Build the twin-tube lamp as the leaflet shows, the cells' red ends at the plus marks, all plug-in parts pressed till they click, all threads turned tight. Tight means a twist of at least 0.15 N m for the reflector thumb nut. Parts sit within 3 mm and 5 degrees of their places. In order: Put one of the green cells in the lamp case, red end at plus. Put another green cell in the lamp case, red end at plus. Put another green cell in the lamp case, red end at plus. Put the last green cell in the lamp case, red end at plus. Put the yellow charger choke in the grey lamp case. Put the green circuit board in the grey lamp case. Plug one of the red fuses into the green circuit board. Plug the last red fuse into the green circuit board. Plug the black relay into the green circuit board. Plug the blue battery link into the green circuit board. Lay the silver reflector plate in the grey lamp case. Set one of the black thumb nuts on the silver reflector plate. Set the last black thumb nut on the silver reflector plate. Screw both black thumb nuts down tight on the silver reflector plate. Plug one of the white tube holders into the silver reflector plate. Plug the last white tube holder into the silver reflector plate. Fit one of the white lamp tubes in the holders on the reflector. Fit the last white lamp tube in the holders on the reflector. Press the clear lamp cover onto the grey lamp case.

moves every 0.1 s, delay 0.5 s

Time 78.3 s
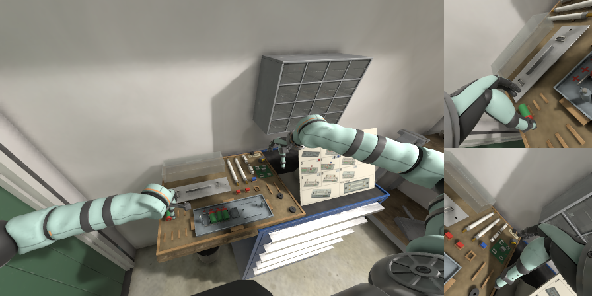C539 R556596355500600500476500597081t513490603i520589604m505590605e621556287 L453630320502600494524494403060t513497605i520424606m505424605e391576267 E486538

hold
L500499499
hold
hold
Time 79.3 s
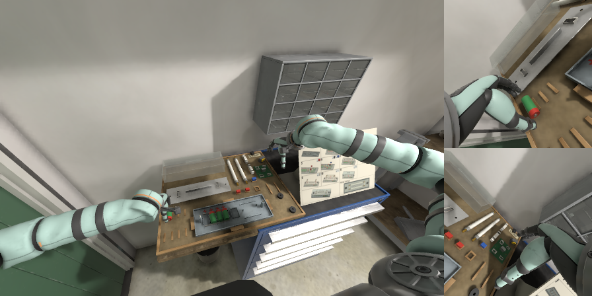C539 R556596355500600500476500597081t513490603i520589604m505590605e621556287 L449636321502600493524493403060t513497605i520424606m505424605e389578264 E486538

Lt499500500i500499500m500501500
Lt500495500i500503500m500503500
Lt500501500i500501500m500499500
L500499499t500499500i500502500m500503500
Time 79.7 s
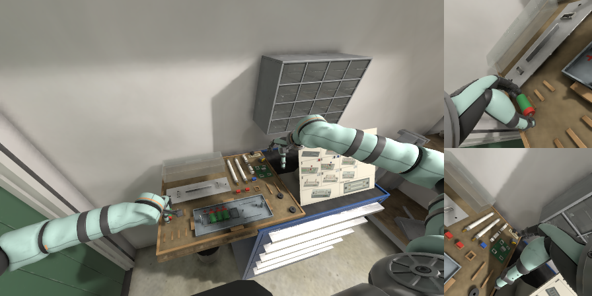C539 R556596355500600500476500597081t513490603i520589604m505590605e621556287 L449641321502600493524493403052t513493605i520428606m505429605e390581264 E486538

Lt500496500i500504500m500505500
Lt500496500
Lt500496500i500504500m500505500
Lt500501500i500505500m501500500
Li500505500
Li500506500
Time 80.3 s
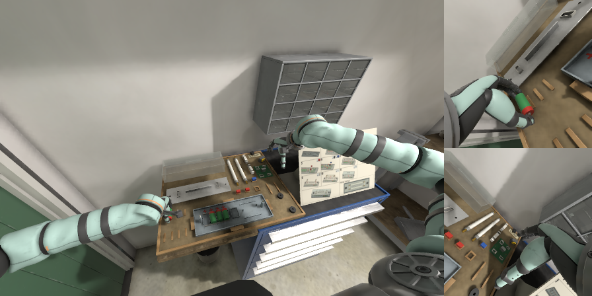C539 R556596355500600500476500597081t513490603i520589604m505590605e621556287 L449641321502600493524493403047t513490605i520430606m505432605e390581264 E486538

Lt500495499i500501499m500503499
Lt501488498i500503499m499505499
Lt501482497i500505499m499508498
Li499507499
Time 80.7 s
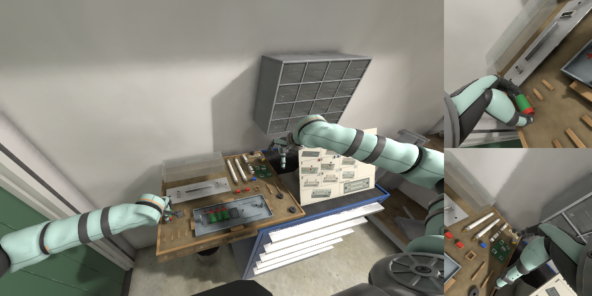C539 R556596355500600500476500597081t513490603i520589604m505590605e621556287 L449641321502600493524493403041t513489605i520435606m505435605e390581264 E486538

Li499508499m500508499
hold
Lm500508498
hold
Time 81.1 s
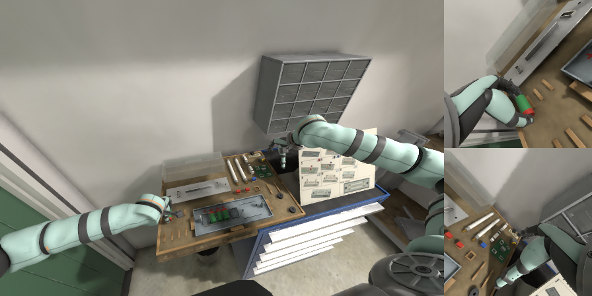C539 R556596355500600500476500597081t513490603i520589604m505590605e621556287 L449641321502600493524493403038t513487604i520436605m505436605e390581264 E486538

L499498499
L499492499
L500484499e498489504
L502470498500502500500e496480506
L504456498500505500500
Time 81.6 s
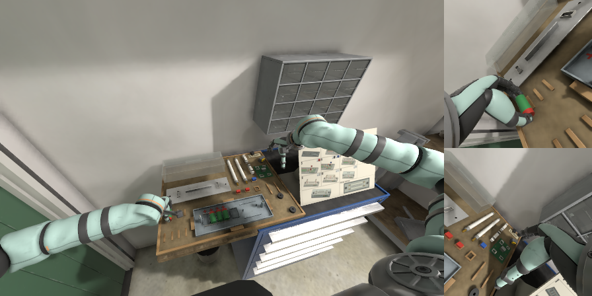C539 R556596355500600500476500597081t513490603i520589604m505590605e621556287 L449641321502600493524493403037t513487604i520437605m505437605e390581264 E486538

L506449498500508500500
L507450498501511499500
L510461498501520499500
L512475498501529499500
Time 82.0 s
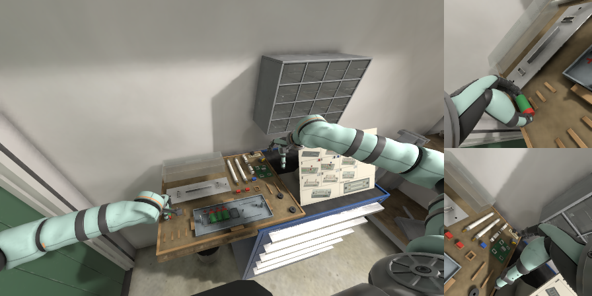C539 R556596355500600500476500597081t513490603i520589604m505590605e621556287 L450634321502600493523493403037t513487604i520437605m505437605e389576265 E486538

L512487498502533498500
L512495497502533498500
L511498497502533498500
L512499497502533499500
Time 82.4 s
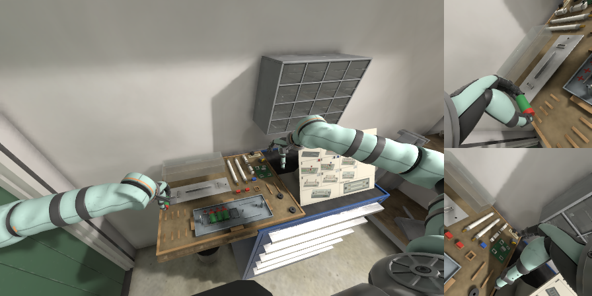C539 R556597355500600500476500597081t513490603i520589604m505590605e621556287 L453615320501600494503494400037t513487604i520437605m505437605e386565266 E486538

L512499498502533499500
L512499498501533499500
L512499498501533499500
L512499498502533499500
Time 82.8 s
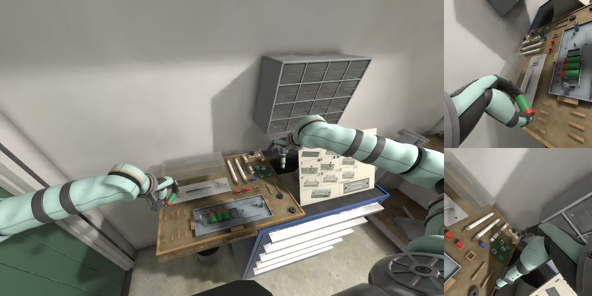C539 R556597355500600500476500597081t513490603i520589604m505590605e621556287 L459612319501600496455497411037t513487604i520437605m505437605e383565263 E486538

L512498498502533500500
L512498497501533500500
L512499497501533500500
L512499497502533500500
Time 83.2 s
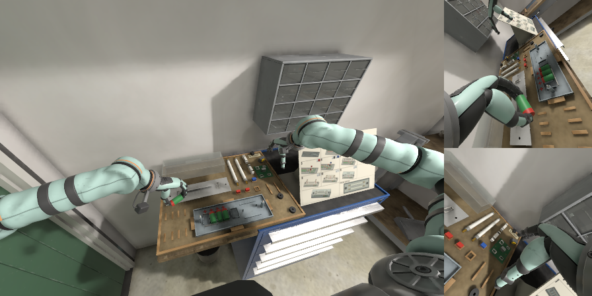C539 R556597355500600500476500597081t513490603i520589604m505590605e621556287 L464612319500600498417499444037t513487604i520437605m505437605e385565265 E486538

L512498497502533501500
L512498497501533501500
L512499497501533501500
L512499497502532502500
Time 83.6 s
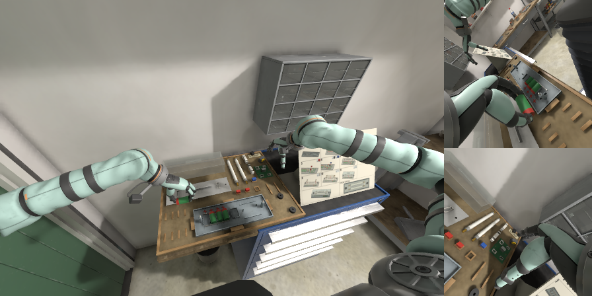C539 R556597355500600500476500597081t513490603i520589604m505590605e621556287 L470612318500600500400500492037t513487604i520437605m505437605e392567271 E486538

L511498497502532502500
L511499497501533502500
L512501497501532502500
L512506497501531502500
